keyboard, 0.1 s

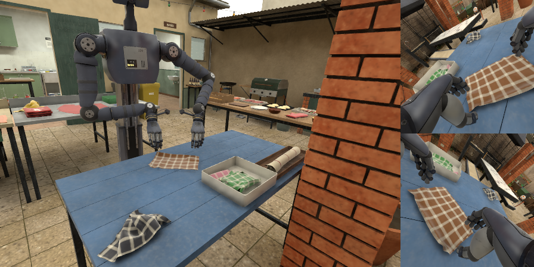R -221 442 1075, 6 100 -4, 39 -6 -92, 54, tips 15 12 124, 21 81 126, 4 81 125, -13 82 122, -28 84 109. L -22 444 1108, -10 99 -8, -10 7 99, 53, tips 15 -13 124, 21 -81 125, 4 -81 125, -13 -82 122, -28 -84 109. Base. Camera 529, 1 32 95, 100 -4 0

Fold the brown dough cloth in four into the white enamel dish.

R> d2 r3 s7 q3 L> a1 r3 q2
